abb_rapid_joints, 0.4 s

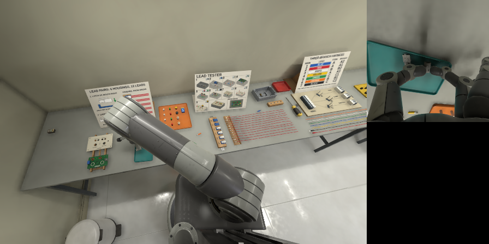R joints -61 69 -12 84 13 29 11, 436 476 18, 6 2 -100, 93 35 7, 7, tips 0 -16 157, 30 124 157, 0 14 161, -30 125 157. Torso joints 912. Base. Camera 9 158 987, 53 0 -85, 1 -100 0
MoveAbsJ [-61.0,69.1,-11.6,84.2,12.9,29.4,10.5], vmax, fine, tool0;
g_MoveTo 7.0;
Set_thumb [0.0,-15.8,157.3];
Set_index [30.3,124.3,157.2];
Set_middle [0.0,14.4,160.7];
Set_ring [-30.3,124.5,157.2];
Set_torso [912.1];
Set_base [0.0,0.0,0.0];

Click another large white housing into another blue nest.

g_MoveTo 0.0;
Set_thumb [0.0,-10.5,157.9];
Set_index [30.3,124.1,157.3];
Set_middle [0.0,7.5,159.9];
Set_ring [-30.3,123.8,157.5];
